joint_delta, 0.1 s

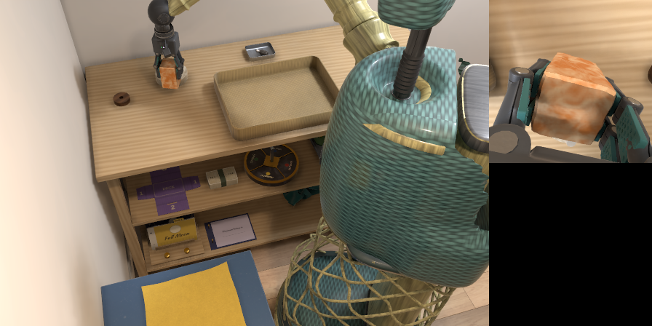R joints 127 43 33 95 118 61 114, 785 -362 128, 0 1 -100, 99 13 0, 58. Torso joints 612. Base. Camera 168 898 1201, 18 -64 -75, -96 -26 0

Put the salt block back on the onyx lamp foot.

R507512504459515535453493 B500500500
